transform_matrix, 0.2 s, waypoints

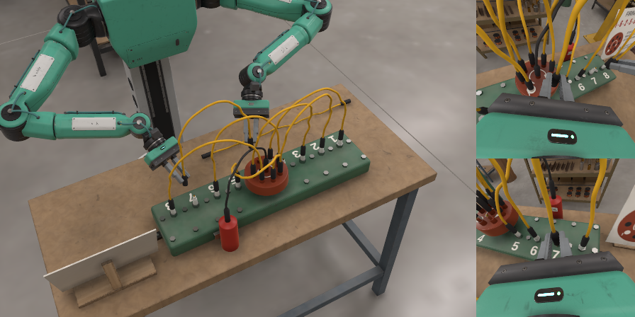R 662 -132 173, 80 29 -52, 35 -94 2, 16. L 663 103 226, 73 -43 -54, -52 -85 -2, 16. Base. Camera 1676 -382 1320, -63 27 -72, 44 89 -5
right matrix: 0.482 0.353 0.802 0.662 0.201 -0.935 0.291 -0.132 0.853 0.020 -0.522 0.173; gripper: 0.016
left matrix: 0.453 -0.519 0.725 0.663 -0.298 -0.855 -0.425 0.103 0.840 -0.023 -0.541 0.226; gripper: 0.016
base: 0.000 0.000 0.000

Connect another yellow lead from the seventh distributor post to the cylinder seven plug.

right matrix: 0.478 0.352 0.805 0.682 0.197 -0.936 0.292 -0.125 0.856 0.019 -0.516 0.165; gripper: 0.000
left matrix: 0.444 -0.507 0.739 0.685 -0.276 -0.862 -0.425 0.091 0.852 -0.015 -0.523 0.218; gripper: 0.000
